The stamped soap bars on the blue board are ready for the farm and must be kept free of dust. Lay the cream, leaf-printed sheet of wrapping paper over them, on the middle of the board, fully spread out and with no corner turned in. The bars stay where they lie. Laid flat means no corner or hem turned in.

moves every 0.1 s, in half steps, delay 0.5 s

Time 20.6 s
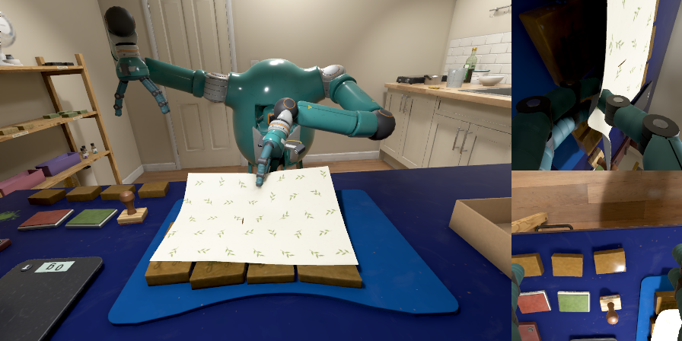C523 R410529437500600500600500500126t500425646i512574647m488574647e382495502 L500570383465560428486421441000t500505647i512496647m488494648e592552435

hold
L502496493
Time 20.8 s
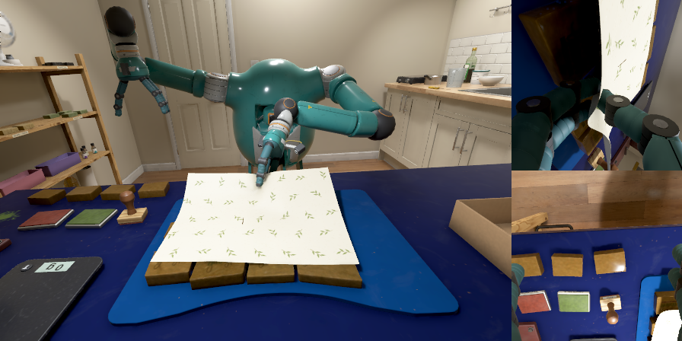C523 R410529437500600500600500500126t500425646i512574647m488574647e382495502 L500570383465560428486421441000t500505647i512496647m488494648e592551435

L503494485500498500500
L503498482500496500500
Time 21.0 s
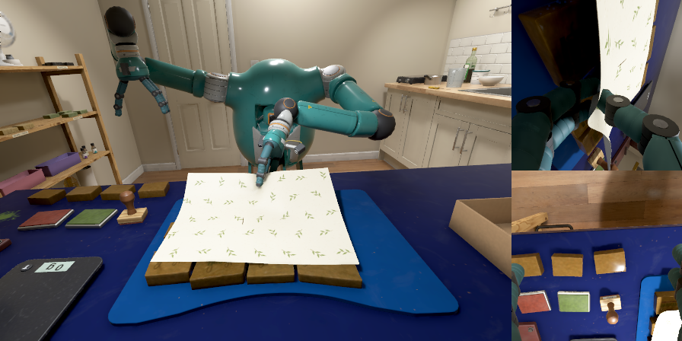C523 R410529437500600500600500500126t500425646i512574647m488574647e382495502 L500569383465560428486421441000t500505647i512496647m488494648e592551435

L505504483500494500500
L504508486
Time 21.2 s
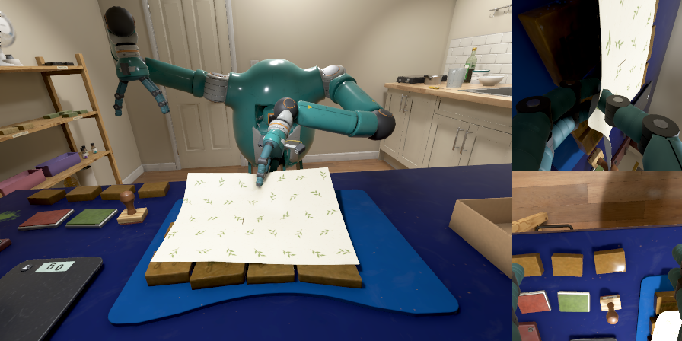C523 R410529437500600500600500500126t500425646i512574647m488574647e382495502 L500569383465560428486421441000t500505647i512496647m488494648e592551435

L503510487500498500500
L502508493500498500500
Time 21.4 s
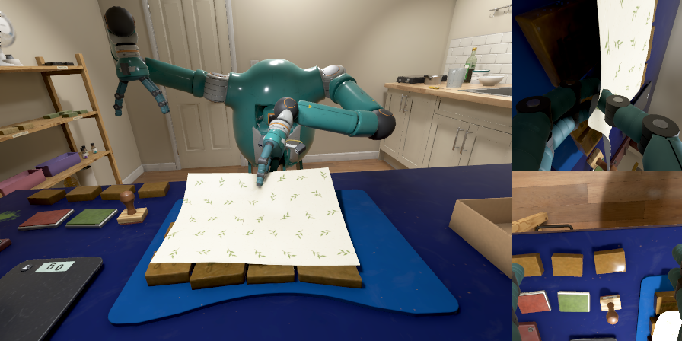C523 R410529437500600500600500500126t500425646i512574647m488574647e382495502 L501569382466560428486421441000t500505647i512496647m488494648e592551435

hold
L500500500
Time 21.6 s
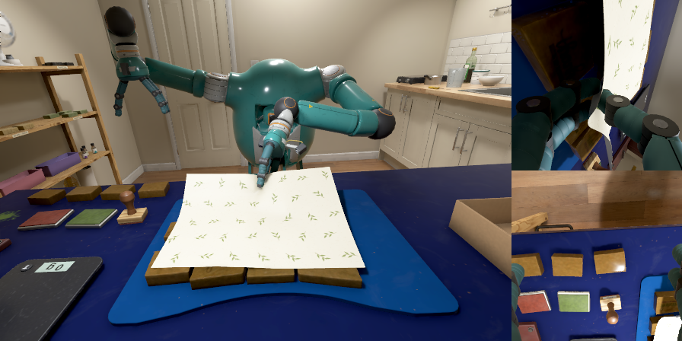C523 R410529437500600500600500500126t500425646i512574647m488574647e382495502 L501569380467560427488421440000t500505647i512496647m488494648e591551435

hold
hold
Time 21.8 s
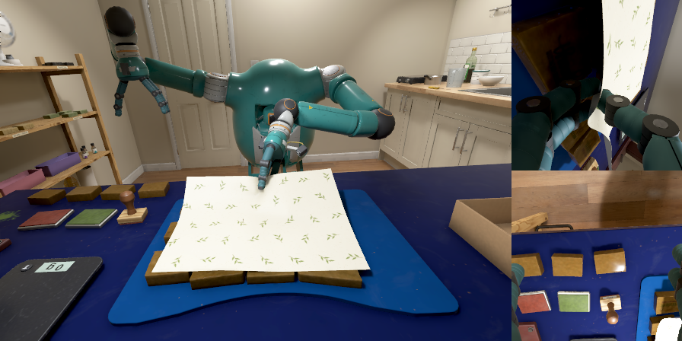C523 R410529437500600500600500500126t500425646i512574647m488574647e382495502 L501570378468560427488421440000t500505647i512496647m488494648e591551435

hold
hold
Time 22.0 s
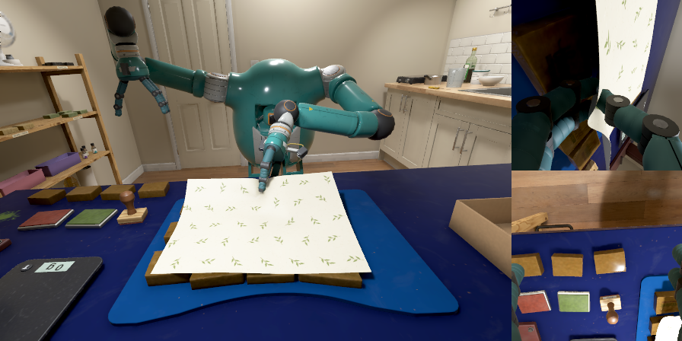C523 R410529437500600500600500500126t500425646i512574647m488574647e382495502 L502570378468560427488421440000t500505647i512496647m488494648e591551435

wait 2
L500500497506500501500t500491496i500506497
L500500497511500501500t500501498i500496499m500498499
L501498494518500501500t500518500i500481500m500482500
L499498493528500500500t500526499i500476500m500479499
L498496491531500500500t500526500i500477500m500477500
